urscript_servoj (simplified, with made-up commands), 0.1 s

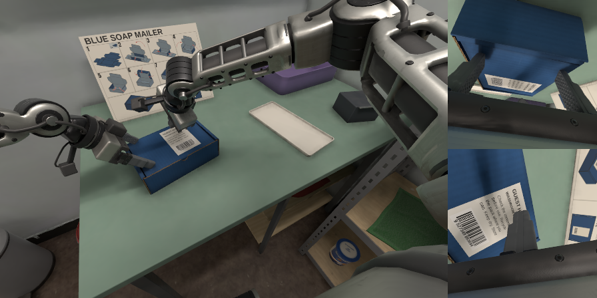R joints 102 21 -114 89 -108 50 -29, 573 -36 114, 51 17 -84, 80 27 54, 0. L joints 94 38 -109 93 -75 39 156, 517 64 87, 21 -54 -81, 94 33 3, 100. Torso joints 396. Base. Head -20 46. Camera 116 -28 451, 66 -24 -72, -34 -94 0
right: servoj([1.7825, 0.3582, -1.9944, 1.5580, -1.8788, 0.8796, -0.5144])
right: rq_move(255)
left: servoj([1.6407, 0.6594, -1.9062, 1.6312, -1.3149, 0.6820, 2.7222])
left: rq_move(23)
set_torso([0.396])
set_base([0.000, 0.000, 0.0000])
set_head([-0.3491, 0.7981])

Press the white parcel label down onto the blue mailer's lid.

right: servoj([1.7256, 0.2977, -1.9912, 1.4203, -1.8478, 0.8519, -0.5902])
left: servoj([1.6157, 0.6546, -1.9100, 1.6151, -1.3184, 0.6690, 2.7050])
set_head([-0.3476, 0.7974])
